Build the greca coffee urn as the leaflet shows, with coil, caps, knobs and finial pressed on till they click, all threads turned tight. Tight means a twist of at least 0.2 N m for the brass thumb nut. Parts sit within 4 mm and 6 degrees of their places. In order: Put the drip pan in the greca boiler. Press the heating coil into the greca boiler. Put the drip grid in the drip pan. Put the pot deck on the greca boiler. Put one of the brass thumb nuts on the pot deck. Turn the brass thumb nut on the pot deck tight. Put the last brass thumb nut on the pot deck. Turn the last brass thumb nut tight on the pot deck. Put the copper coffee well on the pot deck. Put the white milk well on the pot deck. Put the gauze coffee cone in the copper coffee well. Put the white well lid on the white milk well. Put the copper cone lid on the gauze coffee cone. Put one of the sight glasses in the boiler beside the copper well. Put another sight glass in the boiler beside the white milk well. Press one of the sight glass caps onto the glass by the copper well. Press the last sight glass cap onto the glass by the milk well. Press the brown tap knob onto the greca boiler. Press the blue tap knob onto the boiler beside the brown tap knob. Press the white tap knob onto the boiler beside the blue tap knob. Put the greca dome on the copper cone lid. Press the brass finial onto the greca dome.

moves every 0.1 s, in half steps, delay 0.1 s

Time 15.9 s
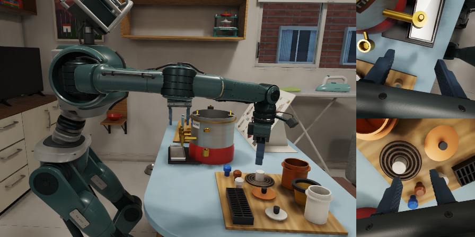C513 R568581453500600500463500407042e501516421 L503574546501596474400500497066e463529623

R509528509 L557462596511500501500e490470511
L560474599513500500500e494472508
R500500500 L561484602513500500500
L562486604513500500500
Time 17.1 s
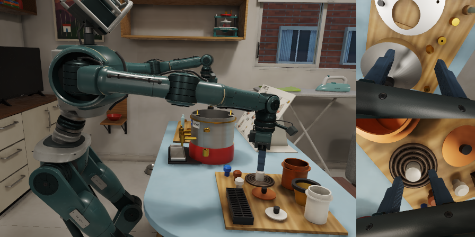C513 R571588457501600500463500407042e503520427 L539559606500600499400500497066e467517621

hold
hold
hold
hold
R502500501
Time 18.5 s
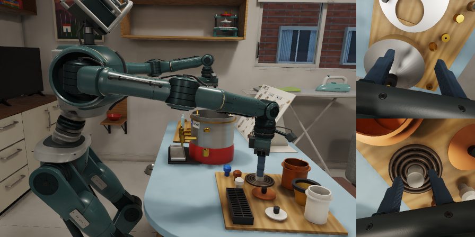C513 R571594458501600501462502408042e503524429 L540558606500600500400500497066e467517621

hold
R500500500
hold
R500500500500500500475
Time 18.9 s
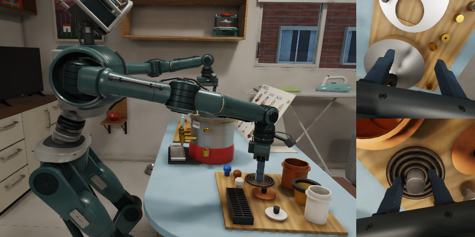C513 R571597458501600501462502407042e503525430 L540558606500600500400500497066e467517621

R500500500
hold
hold
hold
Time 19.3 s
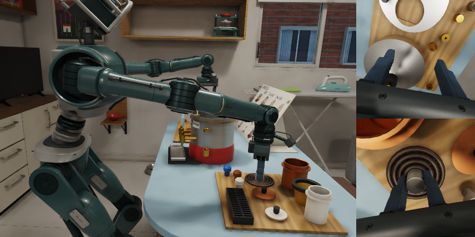C513 R571597458501600501462502407027e503525430 L540558606500600500400500497066e467517621

hold
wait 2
R497474505
R494446513
R488412523
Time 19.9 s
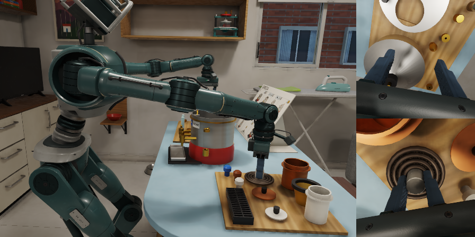C513 R571594459501600501462501407027e503524429 L540559606500600500400500497066e467517621

R482394531
R482384536e496432491
R478388540
R473394549
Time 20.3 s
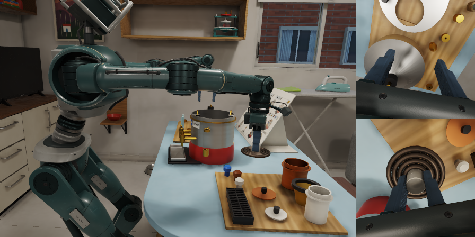C513 R567571466501600501462502407027e502512426 L540558606500600500400500497066e467517621

R467402562
R460416576
R453432586
R449448593
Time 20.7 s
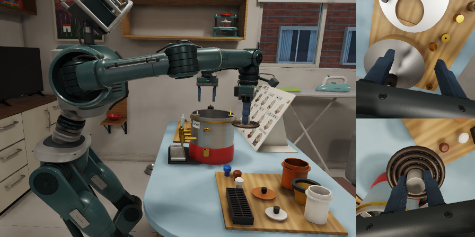C513 R559551480501600501462501407027e502501429 L540558606500600500400500497066e467517621

R445460598
R442470603
R442476603
R444488599
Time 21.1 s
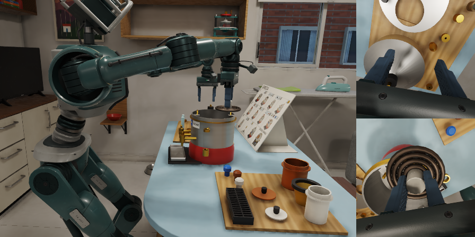C513 R546543501500600501462501407027e503496438 L540558606500600500400500497066e467517621

R450502591
R467524562
R483540530503500499500e503512513
R495530506e503508499
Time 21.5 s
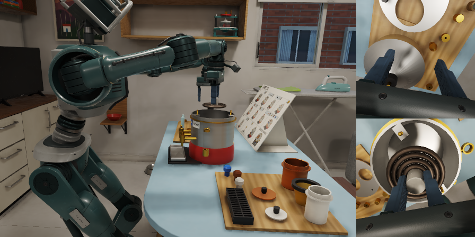C513 R537544517500600500462500407027e503495450 L540558607500600500400500497066e467517621

R500510500e501502498
R500500500
hold
R501502498
R501524498
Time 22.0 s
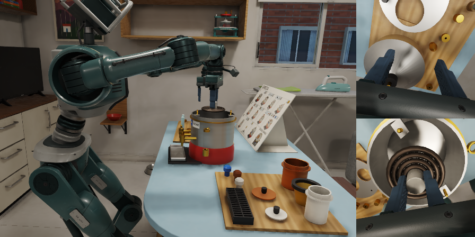C513 R537549518501600502462502407027e503496450 L540558606500600500400500497066e467517621

R500550500499500502500
R500568500
R501580498
R499582497
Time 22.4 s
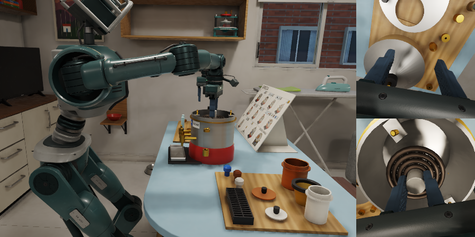C513 R537560518500600501462501407027e504501450 L540558606500600500400500497066e467517621

R499578497
R498560499
R500540500
R500526500
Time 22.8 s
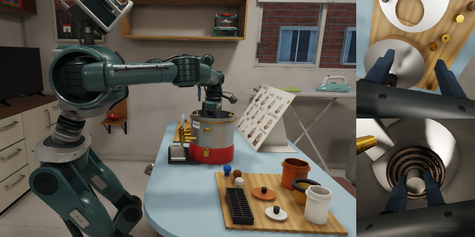C513 R537575518500600501462501407027e505510450 L540558606500600500400500497066e467517621

R500518500
R500518500
R500518500
R500512500
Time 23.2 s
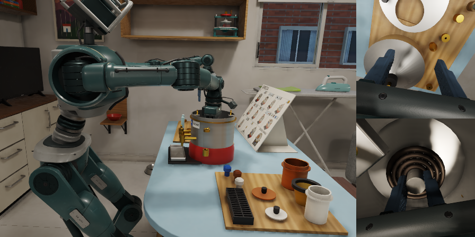C513 R537580518500600501462501407027e505512450 L540558606500600500400500497066e467517621

hold
hold
hold
R498508499
R498518499
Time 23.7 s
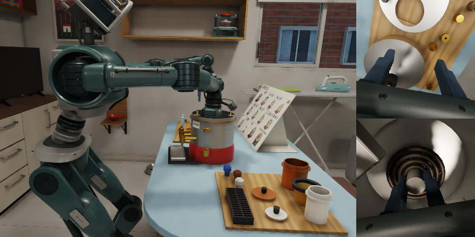C513 R537581518500600501462501407027e505513450 L540558606500600500400500497066e467517621

R500524500
R500534500
hold
R498534499
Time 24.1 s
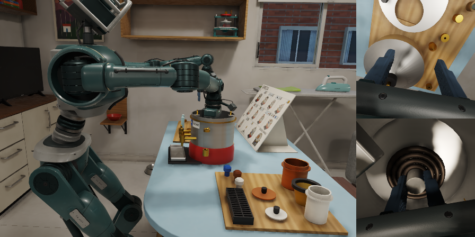C513 R537582518500600501462501407027e505514451 L539558606501600500400501497066e467517621

hold
L504502502
R498536499
R498540499
R498544499
R498544499
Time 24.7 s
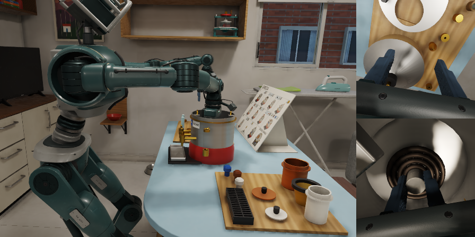C513 R537582518501600501462501408027e505514450 L539558606501600500400501497066e467517621

hold
hold
R498546499
R498550499
hold
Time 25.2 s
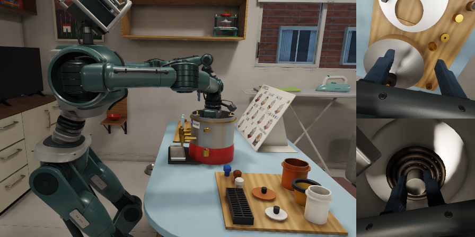C513 R537583518501600501462501408027e505514451 L539558606501600500400501497066e467517621

R497550501
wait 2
R497536501
R497522501
R497510501
R497498501
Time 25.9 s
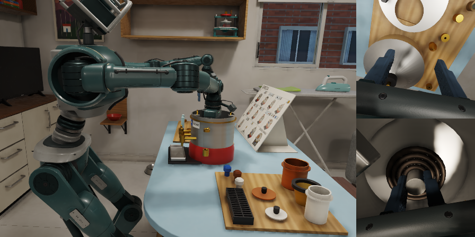C513 R537583518501600501462501408027e505514450 L539558606500600500400500497066e467517621

R499496502
hold
R499496502501500503500
hold
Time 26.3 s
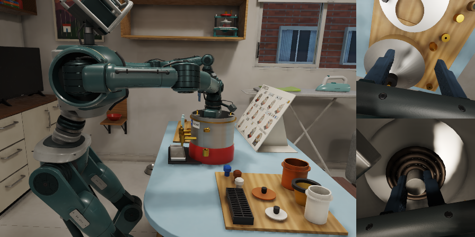C513 R537583518500600501462501407027e505514450 L540558607500600500400500497066e467517621

R499496502501500503510
R499496502502500501509
R498498499500500500500
hold
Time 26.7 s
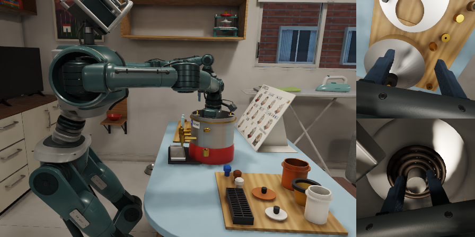C513 R537582518500600502462502407036e505514450 L540558607500600500400500497066e467517621

R501498498
R500474500
R500442500
R500410500
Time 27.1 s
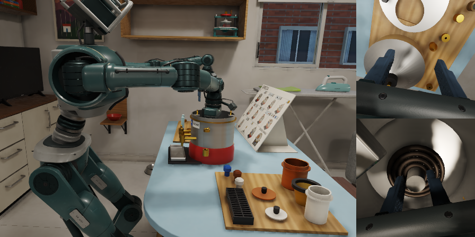C513 R537580518500600501462501407036e505513450 L540558607500600500400500497066e467517621

R501386498
R502374492e491434496
R502382479499502502529e487438485
R502420443501512503500e490458453
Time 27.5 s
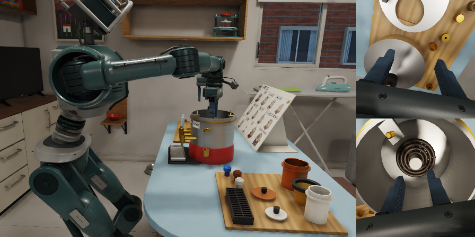C513 R537557517500600502462501407036e504501449 L540558607500600500400500497066e467517621

R503462408502524505500e490480417
R505506386503532508500
R504534384504534509500
R504546384505536507500
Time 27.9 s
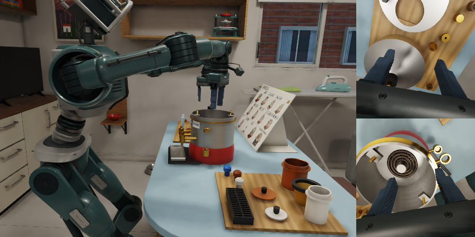C513 R537546500497600503449501414065e502496433 L540558606500600500400500497066e467517621

R504548384505538507500
R502546383505536507500
R504546384505536507500
R504546384506536505500e452522421
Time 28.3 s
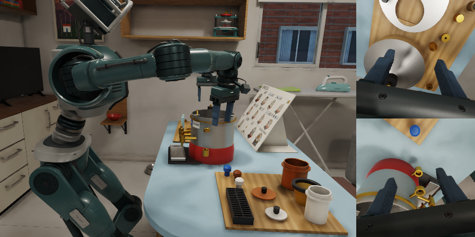C513 R538556474493599509427501432065e495503410 L540558607500600500400500497066e467517621

R503546386506536505500
R504544384506536505500
R506546385507538504500
R506546385507538504500
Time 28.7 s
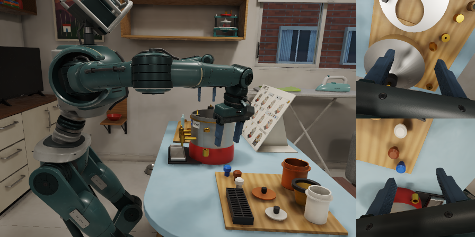C513 R540566449492598517411501455065e484508394 L540558607500600500400500497066e467517621

R506544385507536504500
R506544385508536502500
R506546385506536501500e458514472
R507546387506536501500e469510478
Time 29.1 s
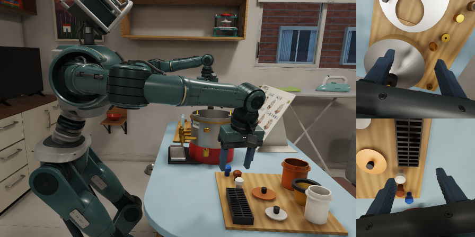C513 R541576423496597525402501481065e473514384 L540558607500600500400500497066e467517621

R507544392506534501500
R503546421504522500500
R503544459503510499500
R501528485
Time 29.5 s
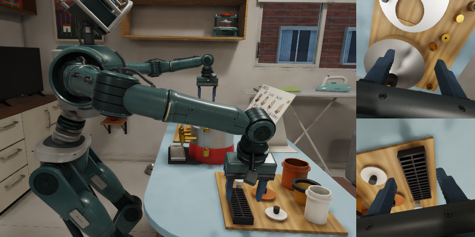C513 R543586402502595530400500505065e469517381 L540558606500600500400500497066e467517621

hold
hold
hold
hold
R501514503
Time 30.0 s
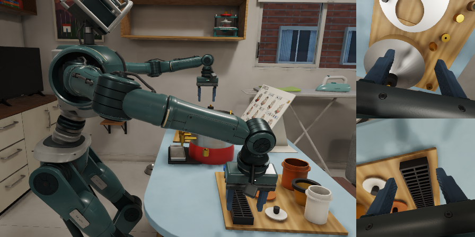C513 R543590400502595530400500506065e469518381 L540558607500600500400500497066e467517621

R502526505
R501532503
R500526500
R500514500
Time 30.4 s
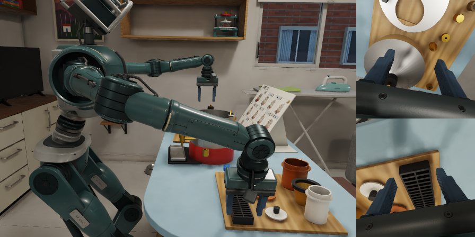C513 R543594400502595530400500506065e470520382 L540558607500600500400500497066e467517621

hold
hold
R500500500500500500478
hold
hold
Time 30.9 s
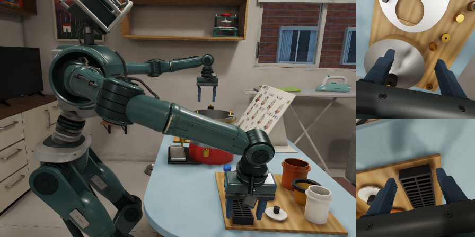C513 R543596400502595530400501506064e470521382 L540558607500600500400500497066e467517621

hold
hold
hold
hold
R500500500500500500504
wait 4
R497476505
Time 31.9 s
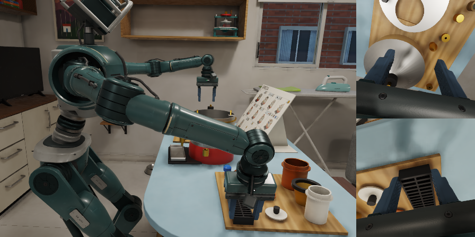C513 R543596400502595530400501506050e470521382 L540558607500600500400500497066e467517621

R493448514
R487420531
R476410548
R464420569
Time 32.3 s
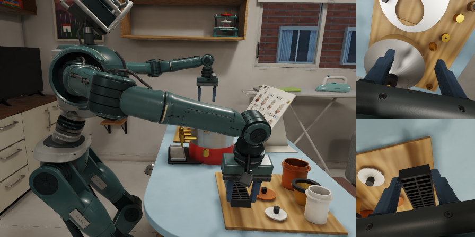C513 R541583405502595530400501506050e467517380 L540558607500600500400500497066e467517621

R452438588
R448454599502498501500e479482492
R447464603502496501500
R447468603
